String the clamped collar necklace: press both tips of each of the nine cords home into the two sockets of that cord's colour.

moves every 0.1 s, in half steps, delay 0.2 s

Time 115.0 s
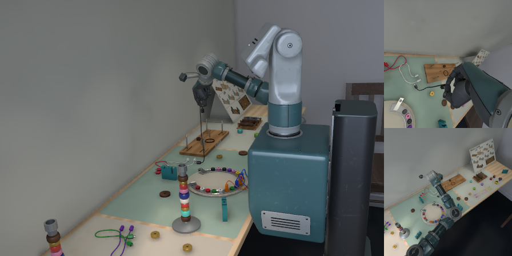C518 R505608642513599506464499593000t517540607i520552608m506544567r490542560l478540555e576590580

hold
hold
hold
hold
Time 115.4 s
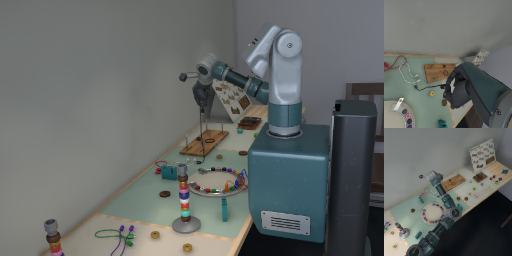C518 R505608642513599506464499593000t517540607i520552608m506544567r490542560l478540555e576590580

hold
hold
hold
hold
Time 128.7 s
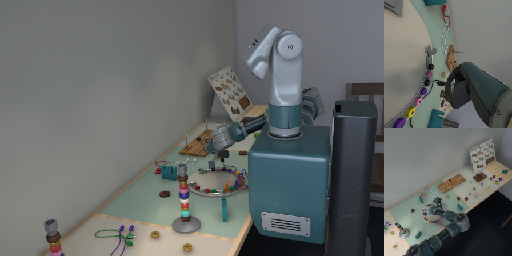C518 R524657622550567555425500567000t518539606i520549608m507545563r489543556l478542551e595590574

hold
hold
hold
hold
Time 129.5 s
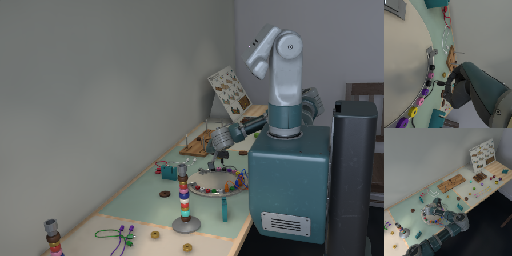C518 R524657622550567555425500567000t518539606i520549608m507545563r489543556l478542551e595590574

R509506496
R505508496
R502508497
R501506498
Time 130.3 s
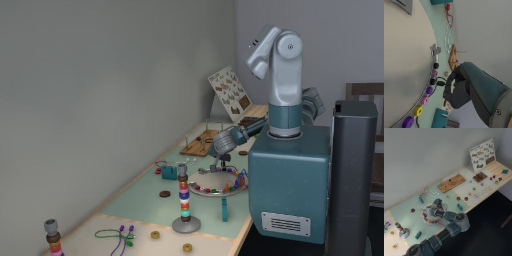C518 R526660622549567556425500567000t518539606i520549608m507545563r489543556l478542551e595590574

R503514495
R503514495t502514491i503487490
R503514495t502517489i503485488
R502514497t503519487i504483486
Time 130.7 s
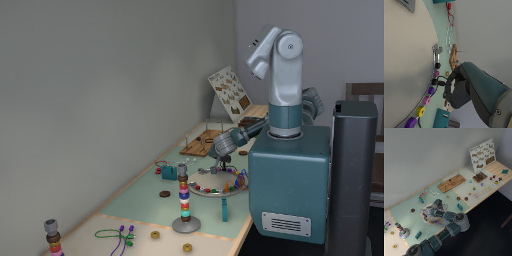C518 R526661622549567556426499567000t518539606i520549607m507545563r489543556l478542551e595590574

R502514497t503521486i505481485
Rt503523484i505480483
Rt504525481i506478480
hold
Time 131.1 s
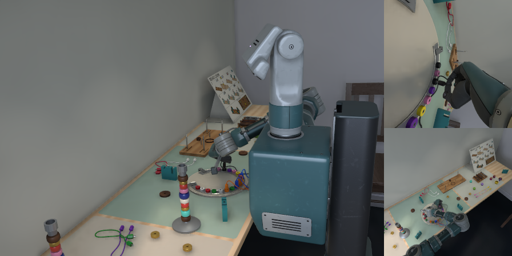C518 R527662622549567556426499567000t518539606i520549607m507545563r489543556l478542551e595590574

hold
hold
hold
hold
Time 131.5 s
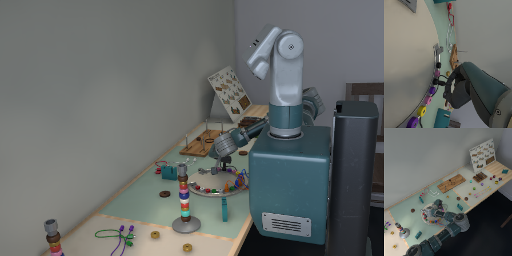C518 R527662622549567556426499567000t518540606i520549607m507545563r489543556l478542551e595590574

R502518497
R502526497
R504528498
R504524498
R506524497
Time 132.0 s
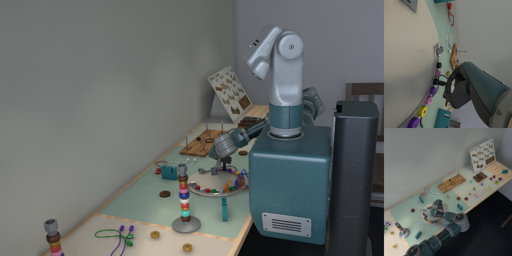C518 R527663622549567556426499567000t518540606i520549607m507545563r489543556l478542551e594591575

R504522498
R502514497i506478481
R499504497
R499496497
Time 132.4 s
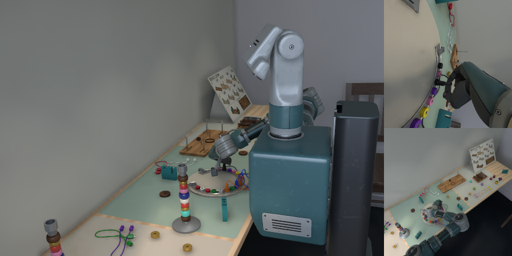C518 R527663622549567556426498567000t518540605i520549606m507545563r489543556l478542551e594591575

R499490497
R499490497
Rt503523483i505479482
R500492496t504524482i506479481
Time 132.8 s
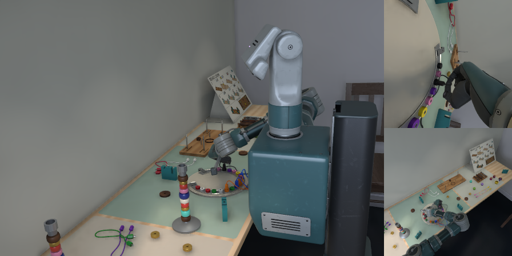C518 R526663622549567555425500567000t518540606i520549607m507545563r489543556l478542551e595591574

Rt504525481i506478480
R501494498
R501496498t503518487i504485487m500500502r500499502l500499501
R501498498t500503496i500502496m500500504r501498506l501498505
Rt500491500i498514500m500498508r500499506l501499506
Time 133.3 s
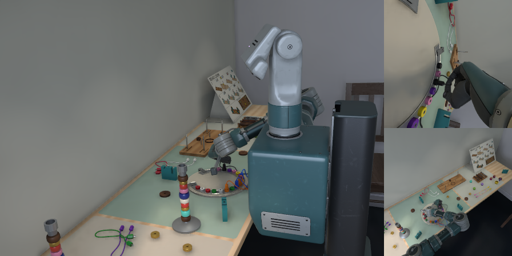C518 R526662622550567556425500567000t518540606i520549607m507545563r489543556l478542551e595590574

Rt500489501i498515501m499499509r500498508l501499507
R501490498t499489502i498513502r500499505
R501482498t499495501i499505501m500500502r500499503l500499503
R504474498495500504500t500499500i500501500m500500501r500500501
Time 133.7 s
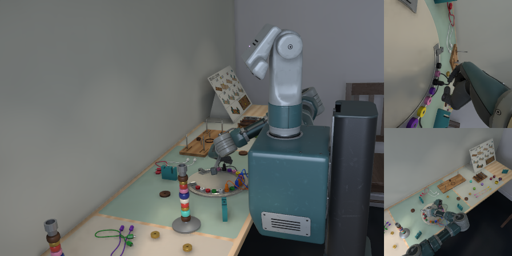C518 R526662622549567556426499567006t518531606i518563607m506543572r490541564l479540558e595590574

R506472497491500508500i500499500m500500501
R509470496486500513500
R514472496481498517500i500499500
R518482496476498523500
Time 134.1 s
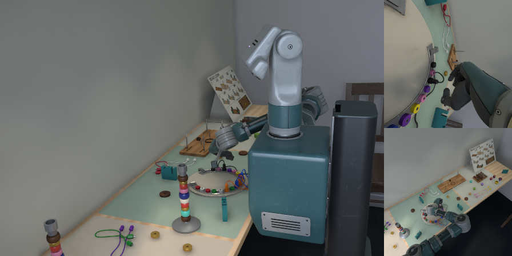C518 R527657622547571553426500567010t517529607i517566608m506543574r490540566l478539560e598589573

R520492497470500529500
R520498497467500530500e546492468
R520500497466500531500e546496467
R523502497466498531500
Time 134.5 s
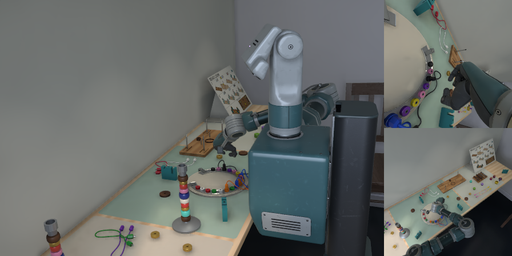C518 R530655621533587537425500567010t518529607i517565608m506543574r490540566l478539560e607585568

R524502498467494530500
R527502497469490526500
R531502494470486524500
R535504495471480523500e524504477
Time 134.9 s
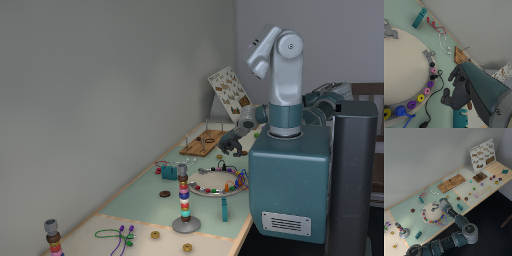C518 R534656620513598515424500565010t518529607i517565608m506543574r490540566l478539560e615584561

R540504495472476521500e522528482
R541506493471470518500
R542506491473466515500
R537506491474462513500
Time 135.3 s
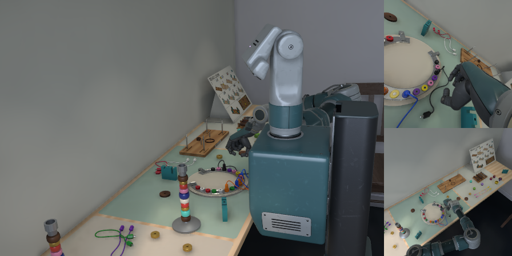C518 R541657619497600495415500553010t518529607i517565608m506543574r490540566l478539560e621584556

R534504492478462511500
R530502492483460506500
R526502491486458504500
R520502493490456501500
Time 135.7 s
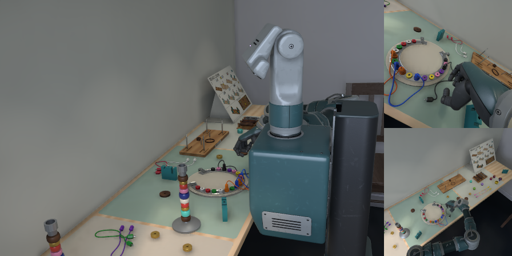C518 R549658617492597477404499530010t518529607i517565608m506543574r490540566l478539560e621593557

R517504494496456500500
R515502494498454499500
R515502494499454497500
R513502493501454498500
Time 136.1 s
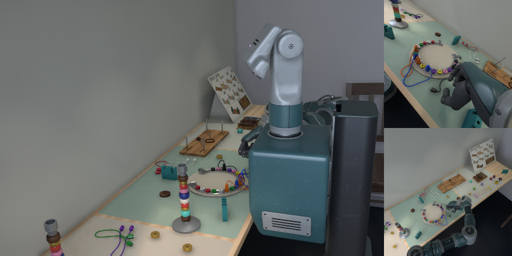C518 R553659616499595470400499499010t518529607i517565608m506543574r490540566l478539560e614595562

R513504493501454498500
R513508493501458498500
R512514495501462498500
R510518494501468498500
